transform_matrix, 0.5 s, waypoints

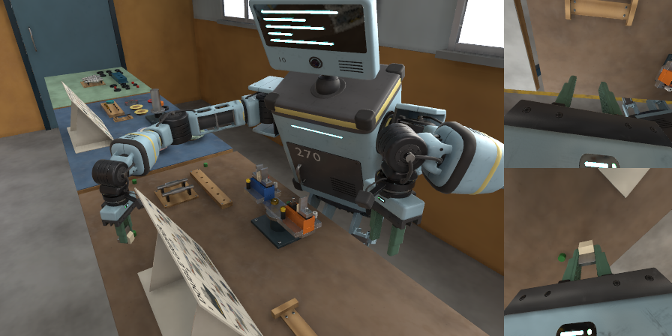R 640 -342 59, 1 0 -100, 87 49 1, 24. L 433 320 229, 1 0 -100, -47 -88 -1, 43. Base. Camera 1026 478 701, -68 -57 -47, -63 77 -3
right matrix: -0.485 0.874 0.008 0.640 0.875 0.485 -0.001 -0.342 -0.004 0.006 -1.000 0.059; gripper: 0.024
left matrix: 0.880 -0.475 0.013 0.433 -0.475 -0.880 0.005 0.320 0.009 -0.011 -1.000 0.229; gripper: 0.043
base: 0.000 0.000 0.000

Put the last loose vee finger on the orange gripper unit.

right matrix: -0.207 0.978 0.000 0.496 0.978 0.207 -0.003 -0.253 -0.003 -0.001 -1.000 0.133; gripper: 0.000
left matrix: 0.880 -0.475 0.013 0.433 -0.475 -0.880 0.006 0.319 0.009 -0.011 -1.000 0.229
